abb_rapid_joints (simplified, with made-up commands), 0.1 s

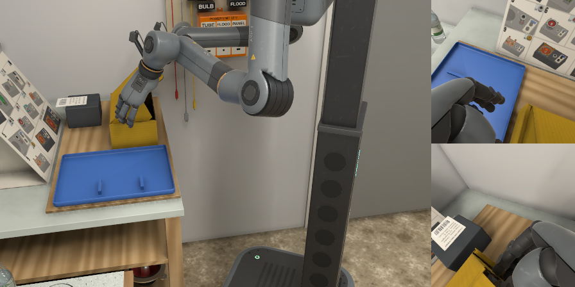R joints 5 17 -27 94 17 -47 86, 585 -90 944, 18 77 -61, 78 -49 -39, 7, tips 17 33 124, 24 56 125, 6 58 124, -13 54 121. L joints -13 29 -30 125 2 -75 123, 454 168 982, 34 -61 -72, -33 -79 51, 96, tips 17 13 122, 29 -106 123, 6 -107 125, -18 -107 121. Torso joints 848. Base. Camera -192 1213 1490, 31 -82 -47, -94 -35 -1
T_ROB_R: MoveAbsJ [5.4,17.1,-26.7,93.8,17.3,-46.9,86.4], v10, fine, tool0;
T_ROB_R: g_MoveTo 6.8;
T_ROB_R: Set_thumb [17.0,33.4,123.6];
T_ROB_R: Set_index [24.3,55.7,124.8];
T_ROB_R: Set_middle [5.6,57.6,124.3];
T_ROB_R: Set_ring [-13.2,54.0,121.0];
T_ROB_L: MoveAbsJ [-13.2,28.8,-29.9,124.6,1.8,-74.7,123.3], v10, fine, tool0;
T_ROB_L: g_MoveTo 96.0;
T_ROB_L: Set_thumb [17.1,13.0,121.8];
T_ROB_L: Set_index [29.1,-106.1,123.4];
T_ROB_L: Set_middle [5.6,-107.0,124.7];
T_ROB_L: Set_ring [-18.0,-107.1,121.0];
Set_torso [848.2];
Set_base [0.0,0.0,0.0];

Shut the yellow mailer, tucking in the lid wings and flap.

T_ROB_R: MoveAbsJ [5.7,17.1,-26.9,93.4,17.7,-46.7,86.0], v20, fine, tool0;
T_ROB_R: g_MoveTo 0.0;
T_ROB_R: Set_thumb [17.9,40.4,121.6];
T_ROB_R: Set_index [24.3,52.7,123.5];
T_ROB_R: Set_middle [5.6,57.0,123.4];
T_ROB_R: Set_ring [-13.2,53.0,121.0];
T_ROB_L: MoveAbsJ [0.0,30.7,-26.4,118.2,20.6,-80.0,111.9], v600, fine, tool0;
T_ROB_L: Set_thumb [17.2,13.1,122.0];
T_ROB_L: Set_index [29.2,-105.6,123.7];
T_ROB_L: Set_middle [5.6,-106.3,124.6];
T_ROB_L: Set_ring [-17.6,-107.1,121.0];
